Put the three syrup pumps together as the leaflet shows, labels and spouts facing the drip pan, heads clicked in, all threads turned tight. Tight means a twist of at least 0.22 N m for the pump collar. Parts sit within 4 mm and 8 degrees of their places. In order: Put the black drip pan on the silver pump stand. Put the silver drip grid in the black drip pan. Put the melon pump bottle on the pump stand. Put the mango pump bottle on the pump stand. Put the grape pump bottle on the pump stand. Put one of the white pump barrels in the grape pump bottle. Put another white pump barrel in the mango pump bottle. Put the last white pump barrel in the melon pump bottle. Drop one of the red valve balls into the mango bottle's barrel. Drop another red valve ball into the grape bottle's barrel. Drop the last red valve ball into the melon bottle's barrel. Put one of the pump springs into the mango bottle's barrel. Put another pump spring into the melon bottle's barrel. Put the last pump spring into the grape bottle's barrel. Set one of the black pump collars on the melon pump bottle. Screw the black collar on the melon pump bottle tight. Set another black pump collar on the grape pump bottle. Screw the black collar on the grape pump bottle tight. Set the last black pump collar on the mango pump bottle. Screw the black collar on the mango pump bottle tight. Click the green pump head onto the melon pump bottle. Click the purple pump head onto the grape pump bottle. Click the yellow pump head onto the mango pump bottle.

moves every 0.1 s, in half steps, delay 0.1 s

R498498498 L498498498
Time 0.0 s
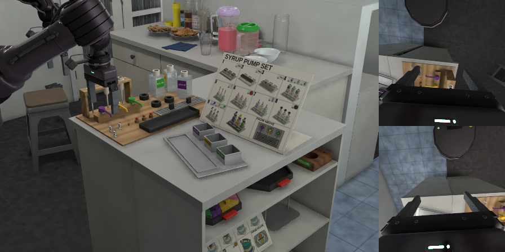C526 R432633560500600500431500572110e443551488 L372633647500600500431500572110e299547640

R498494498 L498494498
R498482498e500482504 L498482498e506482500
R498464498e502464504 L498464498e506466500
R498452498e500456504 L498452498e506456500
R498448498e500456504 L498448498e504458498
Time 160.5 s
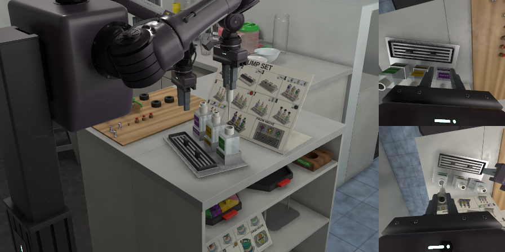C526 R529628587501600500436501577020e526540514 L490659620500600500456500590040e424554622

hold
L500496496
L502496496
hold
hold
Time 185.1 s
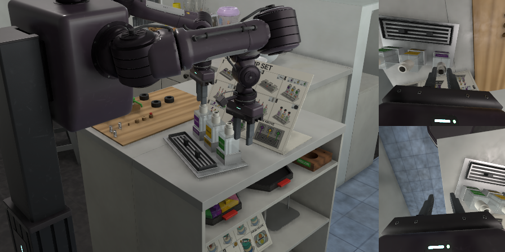C526 R538660554500600500436500576040e544558488 L506659632500600500457500590024e438564616

L490470504
L482468510
L466478523
L449494539
L431514555
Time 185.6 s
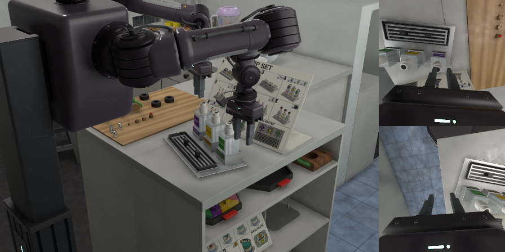C526 R538660554500600500436500576040e544558487 L501653636500600500457500590024e431561620

L419530562500498500500e447506525
L415538566
L417536566500498500500
L415538566
L415538566500498500500
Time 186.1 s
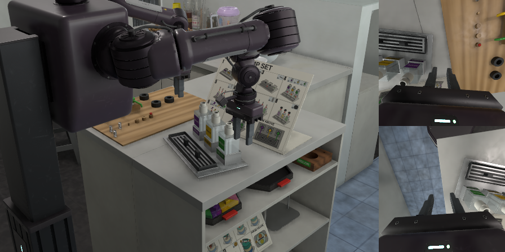C526 R538659555500600500436500576040e544558487 L480662654500600500456500590024e416564626

L415538566
L417536564502498500500e476516506
L425532556
L437526549
L455518533500498500500
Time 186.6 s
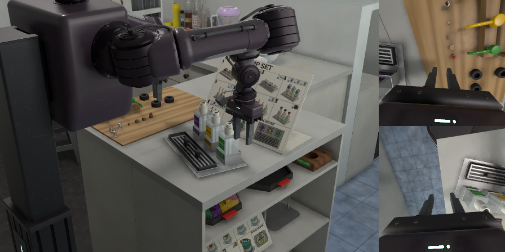C526 R537659555500600500436500576040e544558488 L458672672500600500454500589024e407569628

L474510517
L488502506
L494500500e506516498
hold
hold
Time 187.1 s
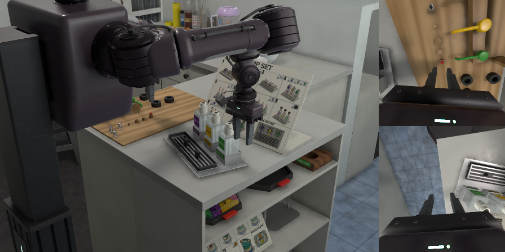C526 R538660554500600500436500576040e544558487 L453675677500600500454500589024e406572628

hold
hold
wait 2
L502496494
hold
L502496494
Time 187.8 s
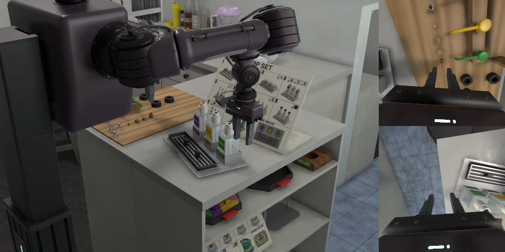C526 R538659555500600500436500576040e544558487 L454674677500600500454500589024e406571628

hold
hold
L498508498500500500506
L498522498
L498542496
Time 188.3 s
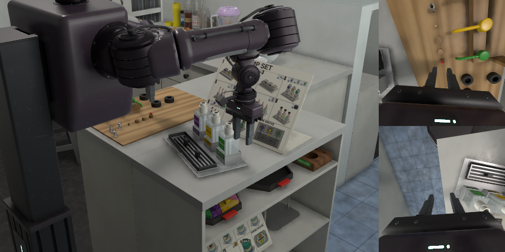C526 R537659555500600500436500576040e544558487 L454676677500600500454500589024e407573628

L498554496
L498554496
L498544496
L498526496502500498500
L500512496
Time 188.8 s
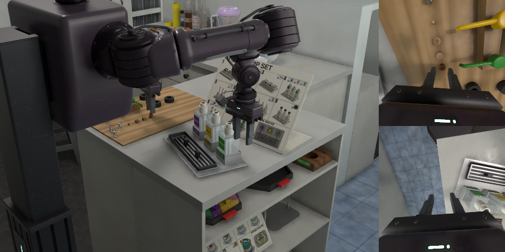C526 R538660555500600500436500576040e544558487 L454689677500600500454500589030e412581626

hold
L498500494
L498500496
hold
hold
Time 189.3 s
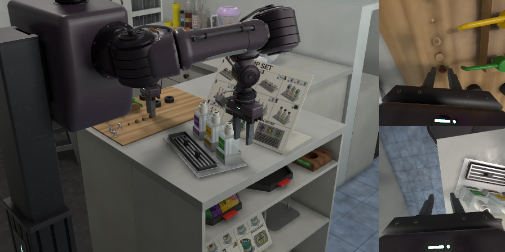C526 R538659555500600500436500576040e544558487 L454691677500600500454500589030e412582626

hold
L498496496500500500470
hold
hold
hold
hold
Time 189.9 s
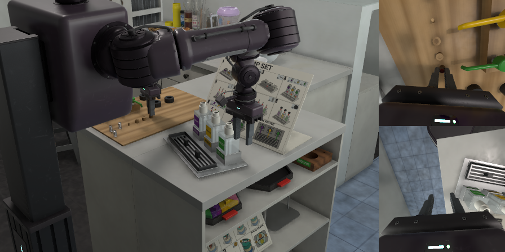C526 R538659555500600500436500576040e544558487 L454691677500600500454500589011e412582626

hold
L498492496
L498484496
L498468494
L500452490
L504438478
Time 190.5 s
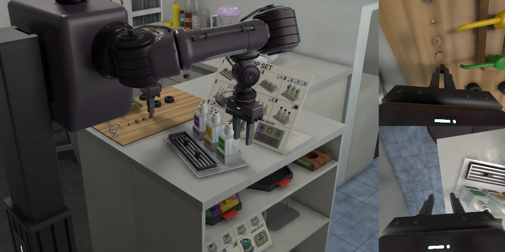C526 R538660555500600500436500576040e544558487 L454686676501600500454500589010e408578627

L513428460e478452510
L519426438
L528428421500502502500
L532436415
L530444419498502500500
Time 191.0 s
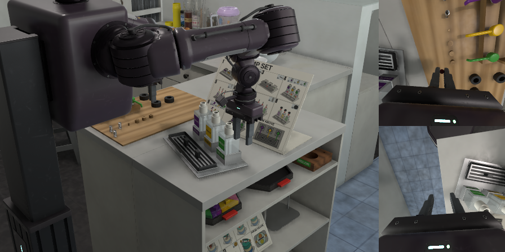C526 R537660554500600500436500576040e544558488 L459667662500600501455499589010e399566629

L521458434498502500500
L515470456
L508484476
L502494490
hold
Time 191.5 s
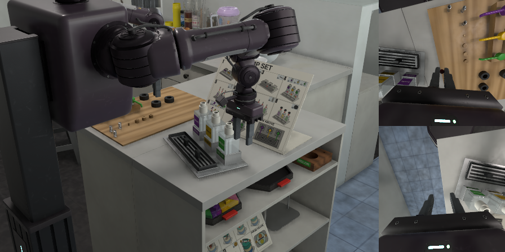C526 R538660554500600500436500576040e544558488 L464659650500600500455500589010e397564629

hold
hold
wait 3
B499496500
B495486500
B490471500
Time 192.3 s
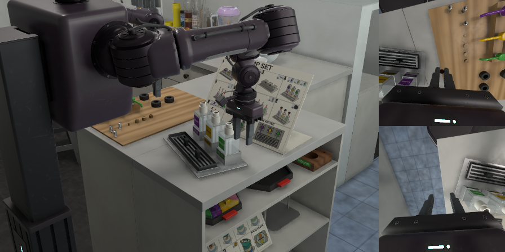C526 R538659554500600500436501576040e545558485 L464660649500600500455500589010e398564626

B485458499
B482450499
B481448499
B482450500
B485458500
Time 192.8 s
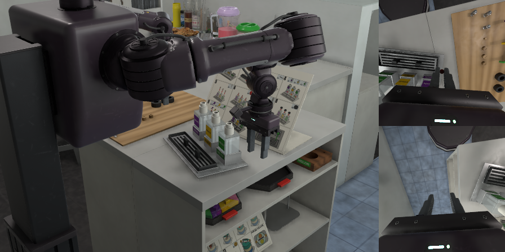C526 R549659528500600501436500577040e556558459 L475658623500600501456499590010e409564601

B490470500
B495485500
hold
hold
hold
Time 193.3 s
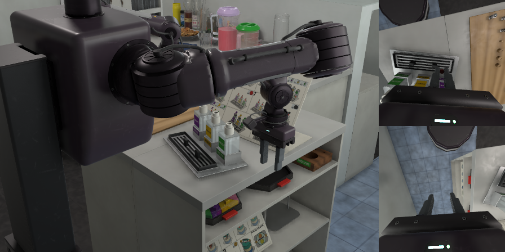C526 R553660518500600500436500577040e559558452 L479659614500600500456500590010e413564593

hold
hold
hold
hold
hold
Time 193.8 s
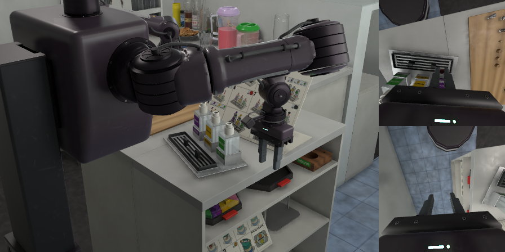C526 R553659518500600500436500577040e559558452 L479659614500600500456500590010e412564593

hold
L500498498
L510496492
L522494484
L543490475
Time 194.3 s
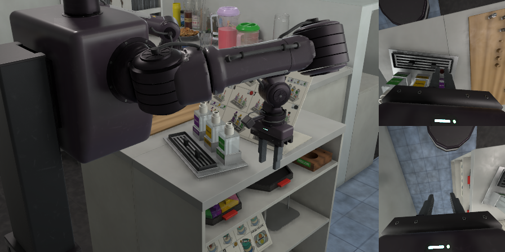C526 R553659519500600500436500577040e559558452 L480659613500600500455500590010e414564593

L563488465
L579486458500502500500e580488488
L589486452e592480480
L593482452
L593482450
